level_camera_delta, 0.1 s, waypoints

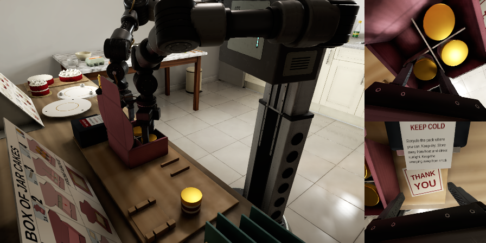R -250 456 914, 0 100 0, -74 0 67, 110. L -118 451 746, 1 100 0, 14 0 99, 63. Base. Camera 528, 1 46 89, 100 -1 0

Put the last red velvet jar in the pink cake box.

R501500500500502499500 L500499500500500500499 B500500500
